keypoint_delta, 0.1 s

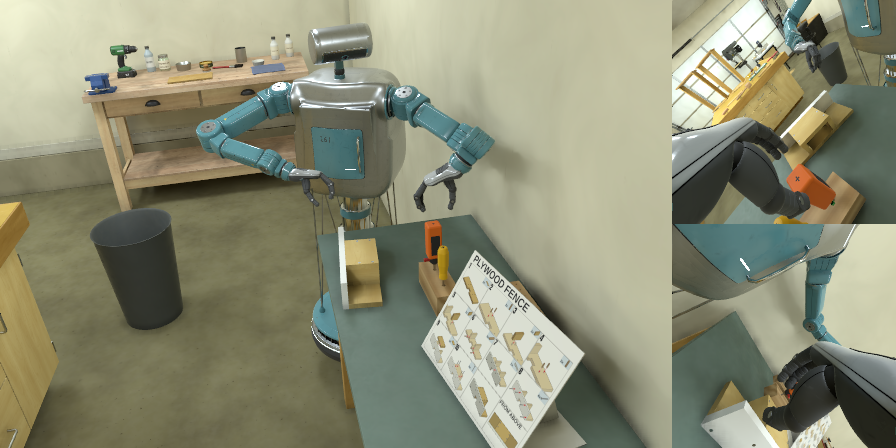R -112 872 1802, 39 81 -43, 90 -43 2, 40, tips 15 20 125, 21 74 125, 4 75 125. L 226 778 1513, -2 100 2, 100 2 -9, 62, tips 15 -8 124, 21 -86 125, 4 -85 125. Base. Camera 1055, -4 47 88, 100 8 0

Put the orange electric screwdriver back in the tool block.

R500500500496502500505498500t500500500i500500500m500499500 L507480519504500501495500502t500500500i500500500m500500500 B500500500
